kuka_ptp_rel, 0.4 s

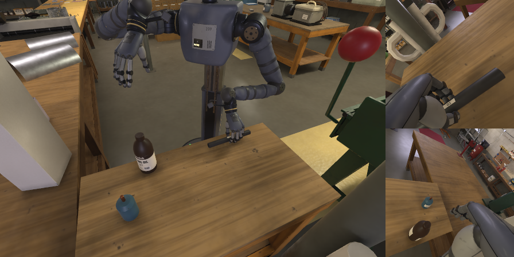R joints 93 28 -70 101 -119 98 -114, 567 -74 417, 0 0 -100, 100 0 0, 96, tips 15 -12 123, 21 106 124, 4 106 125, -13 107 122, -28 104 102. L joints -10 33 -32 128 -17 -94 84, 358 244 38, 4 -1 -100, -73 -69 -2, 21, tips 16 -26 125, 21 -62 126, 4 -62 126, -13 -62 121, -27 -59 109. Torso joints 861. Camera 1035 340 699, -68 -31 -67, -40 92 -2

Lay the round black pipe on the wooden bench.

R: PTP_REL {A1 0.01, A2 0.03, A3 0.01, A4 0.06, A5 0.01, A6 0.02, A7 0.03}
L: PTP_REL {A1 -4.46, A2 0.20, A3 -1.57, A4 -0.50, A5 -3.83, A6 2.88, A7 3.14}
L: GRIP(6.3)
